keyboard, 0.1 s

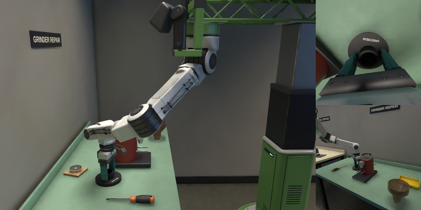R -234 605 1087, 0 100 0, -26 0 -97, 70. Base. Camera 640, 0 24 97, 100 0 0

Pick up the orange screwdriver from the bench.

> d2 r11 s2 x14
